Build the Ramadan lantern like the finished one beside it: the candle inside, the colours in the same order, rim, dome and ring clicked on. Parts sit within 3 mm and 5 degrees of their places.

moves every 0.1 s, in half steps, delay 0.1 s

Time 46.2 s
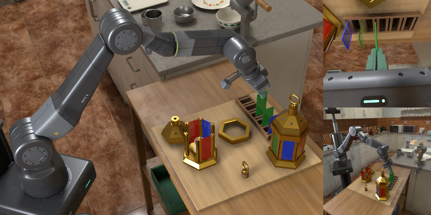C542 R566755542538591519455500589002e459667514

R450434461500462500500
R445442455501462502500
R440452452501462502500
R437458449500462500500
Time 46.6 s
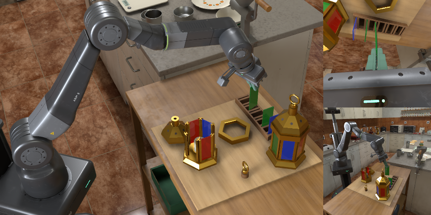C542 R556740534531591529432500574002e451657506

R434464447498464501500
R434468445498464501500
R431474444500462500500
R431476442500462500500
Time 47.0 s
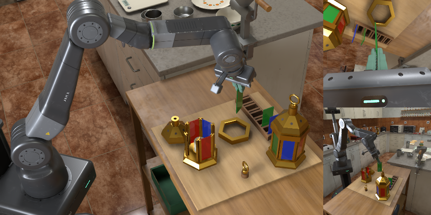C542 R543733523522591536415500552002e442649498

R430482440499462502500
R431488442499464502500
R439500448500468500500
R447508458500472500500
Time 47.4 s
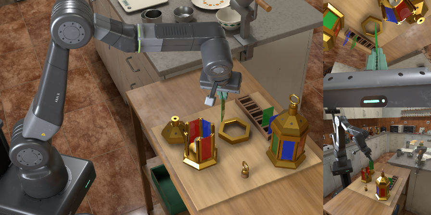C542 R528729510511591540404500527002e434644491

R469516475498482501500
R488518493
R498514499
hold
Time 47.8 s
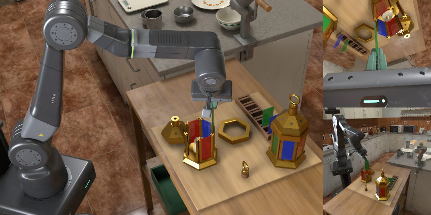C542 R521732505505591541401500513002e432643488

hold
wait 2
R498500501
R498504501
R498506501
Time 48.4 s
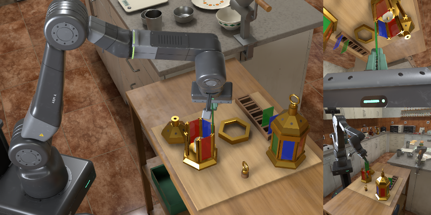C542 R521733505506591541401500513002e432643488

R498508499
R498508499
R498506499
hold
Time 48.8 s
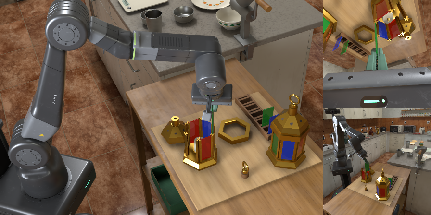C542 R521735505506591541401500513002e433643488

hold
hold
R498512499
R498530499
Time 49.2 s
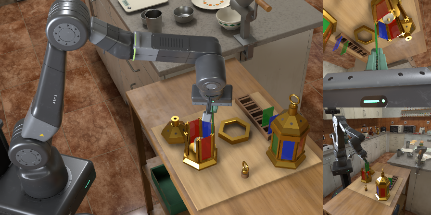C542 R522736505506591541401500513002e433643488

R498554499
R498572499
R498578499
R498572499
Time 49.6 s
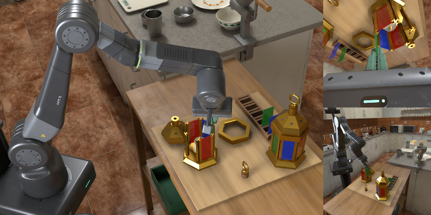C542 R521749505505591541401500513002e438646489

R498552499
R496530499
R496512499
hold
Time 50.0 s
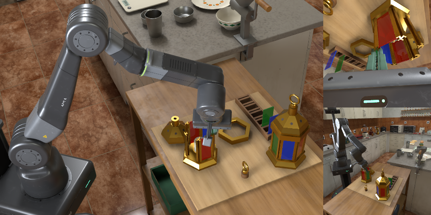C542 R521759505506591541401500513002e444649489

hold
R498500499500500500520
hold
hold
R498498501
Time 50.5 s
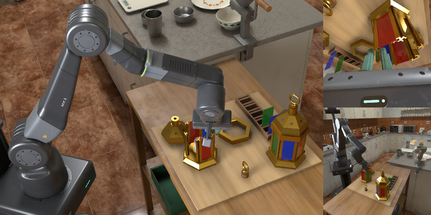C542 R521759505506591541401500513022e444649489

hold
hold
hold
R498484499
R500468500500502500500
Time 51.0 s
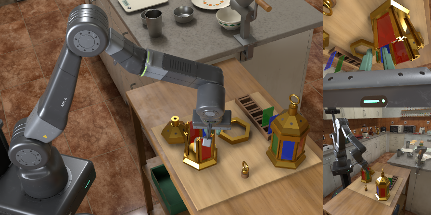C542 R521759505506591541401500513022e444649489

R510454506500510500500
R523450515500518500500
R537462523500526500500
R547482531500532500500
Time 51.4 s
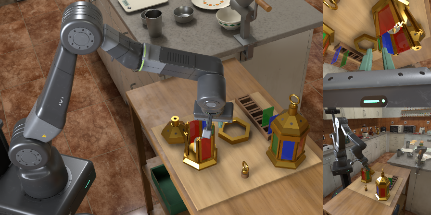C542 R524751506508591541402500520022e440647490

R553494536500536500500
R555496535502536499500
R554500533501536498500
R554502533499536498500
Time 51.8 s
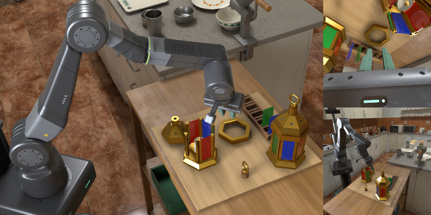C542 R536748513518591537410499544022e443649494

R554504533499534498500
R554506533502534499500
R552508532502536499500
R552508532499536498500
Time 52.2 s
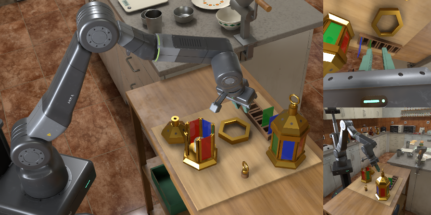C542 R548750521527591531425500566022e449654499

R551512530499536498500
R551516530502536499500
R548520526502534499500
R544522524499532498500
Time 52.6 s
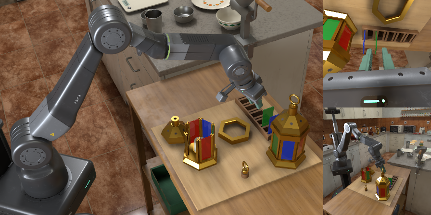C542 R560753528535591523446500584022e455660506

R531520515499524498500
R514516507499514498500
R504508501
hold
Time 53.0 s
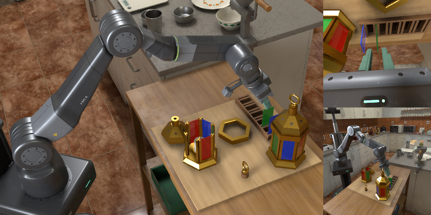C542 R567758531539591516461500592022e460666510

hold
hold
R504514501
R512530505
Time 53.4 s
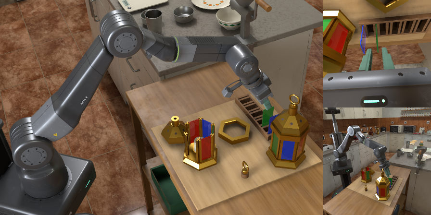C542 R567758532539591516462500592022e460667511

R514538507
R512534507
R507520502
hold
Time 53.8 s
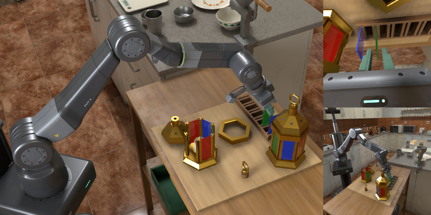C542 R571767533539591516462500592022e465672512

hold
R498496499502500499478
hold
hold
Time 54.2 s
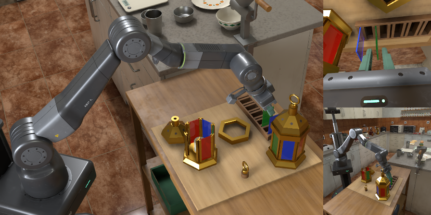C542 R571767533539591516462500592022e465673512

hold
hold
hold
hold
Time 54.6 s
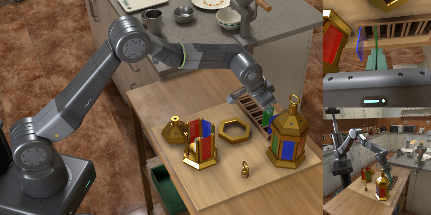C542 R571766533539591517462500592002e465673512

hold
R498482499
R496462499
R489432497500490500500
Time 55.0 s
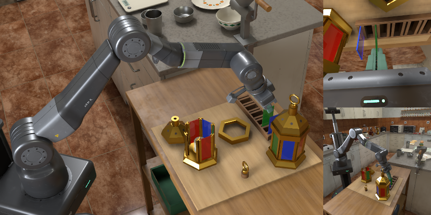C542 R571764533539591516462500592002e465672512

R478412494500478500500
R459408484500470500500
R436418478500464500500
R421432473500462500500
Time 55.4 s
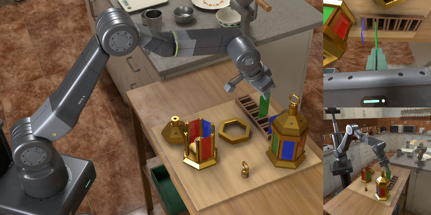C542 R565747531536590523446500584002e458664508

R413442469500462500500
R406452467501462502500
R402460466499464502500
R401466464498464501500
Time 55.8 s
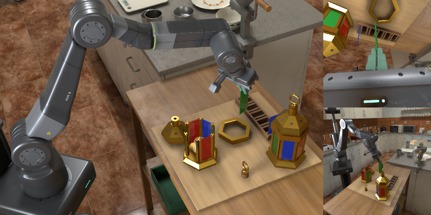C542 R546735524528590532425500566002e444651500

R399470463500462500500
R397476461501462502500
R397480461501462502500
R397486461501462502500
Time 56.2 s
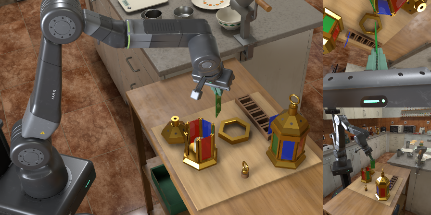C542 R524729517519590539410500543002e429642493

R397494461500464500500
R408506464498466501500
R424514472499472502500
R457522485501484502500
